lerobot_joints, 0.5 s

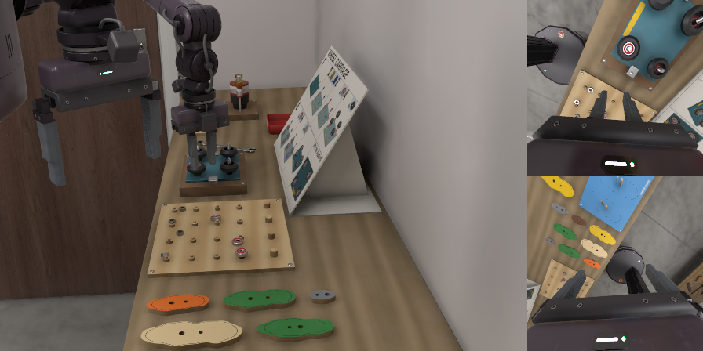R joints 157 54 -139 128 -78 33 -161, 373 -261 311, 0 0 -100, -74 -68 0, 110. L joints 99 65 -118 116 -71 -5 81, 397 289 91, 0 0 -100, 85 53 0, 29. Torso joints 826. Base. Camera 589 -913 571, -5 92 -39, 100 4 -2
{"right_j1.pos": 157.2, "right_j2.pos": 54.1, "right_j3.pos": -139.3, "right_j4.pos": 128.0, "right_j5.pos": -77.8, "right_j6.pos": 32.9, "right_j7.pos": -161.4, "right_grip.pos": 100, "left_j1.pos": 98.8, "left_j2.pos": 64.6, "left_j3.pos": -117.6, "left_j4.pos": 115.6, "left_j5.pos": -70.6, "left_j6.pos": -5.0, "left_j7.pos": 81.2, "left_grip.pos": 26, "t1.pos": 826.0, "forward.pos": 0.0, "left.pos": 0.0, "turn_left.pos": 0.0}

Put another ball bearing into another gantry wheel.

{"right_j1.pos": 157.6, "right_j2.pos": 54.1, "right_j3.pos": -139.1, "right_j4.pos": 128.1, "right_j5.pos": -78.1, "right_j6.pos": 33.3, "right_j7.pos": -161.4, "right_grip.pos": 100, "left_j1.pos": 93.2, "left_j2.pos": 44.2, "left_j3.pos": -115.7, "left_j4.pos": 107.4, "left_j5.pos": -66.8, "left_j6.pos": -4.7, "left_j7.pos": 82.0, "left_grip.pos": 26, "t1.pos": 824.5, "forward.pos": -0.2, "left.pos": 0.1, "turn_left.pos": 0.0}
